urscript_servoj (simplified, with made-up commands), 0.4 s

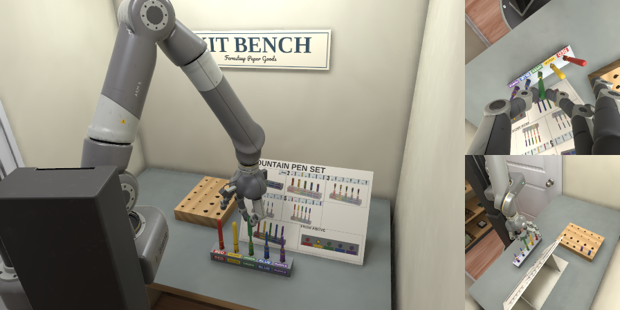R joints 32 24 -23 131 18 34 -123, 316 -302 184, 5 3 -100, 78 62 6, 9, tips 0 -18 175, 30 99 175, 0 14 177, -30 98 175. Torso joints 884. Base. Camera -603 -365 875, 89 10 -45, 8 -100 -6
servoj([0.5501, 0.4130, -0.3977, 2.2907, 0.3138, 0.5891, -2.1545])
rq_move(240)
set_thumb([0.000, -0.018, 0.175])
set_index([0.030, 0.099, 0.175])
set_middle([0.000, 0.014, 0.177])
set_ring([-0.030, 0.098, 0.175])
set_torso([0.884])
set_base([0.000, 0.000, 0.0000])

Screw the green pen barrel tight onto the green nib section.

servoj([0.6007, 0.4708, -0.3418, 2.2926, 0.3918, 0.5175, -2.1929])
rq_move(255)
set_thumb([0.000, -0.010, 0.172])
set_index([0.030, 0.100, 0.175])
set_middle([0.000, 0.001, 0.172])
set_ring([-0.030, 0.099, 0.175])
set_base([0.000, 0.000, -0.0002])
